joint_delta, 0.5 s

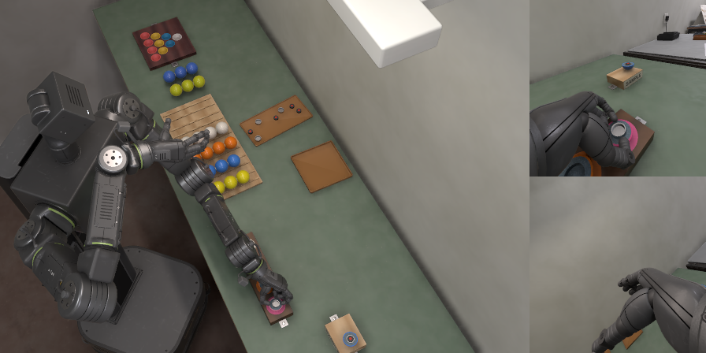R joints 118 29 -68 129 -116 63 -26, 346 111 585, 2 96 -28, 100 -3 -4, 81, tips 13 -10 103, 18 89 104, 3 90 105, -11 90 102, -24 88 86. L joints 35 4 -46 73 2 -54 81, 615 -46 35, 18 -51 -84, -94 -34 1, 18, tips 15 -17 91, 14 -58 91, 5 -37 57, -8 -35 50, -18 -34 46. Torso joints 818. Base. Camera 844 -605 1729, -21 48 -85, 94 34 -3

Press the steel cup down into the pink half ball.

L502502503515504486497497t499496500i500499501m500500505r500501506l501501504 B500500500
